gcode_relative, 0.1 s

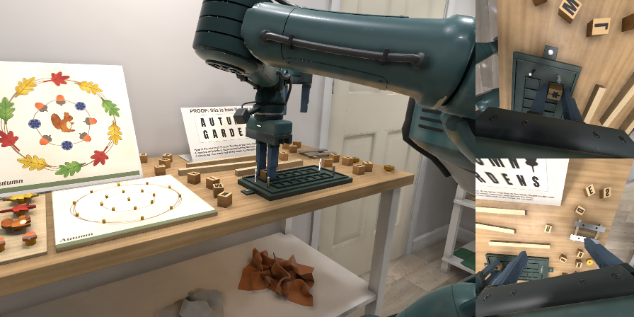R 460 -302 153, 0 1 -100, -21 -98 -1, 110. L 429 -40 33, 0 -1 -100, 86 -50 1, 28. Base. Camera 166 587 234, 46 -85 -25, -88 -48 2

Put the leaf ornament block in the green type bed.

T2 G91 G1 X0.0 Y0.0 Z0.0 A0.0 B0.0 C0.0 S37.7
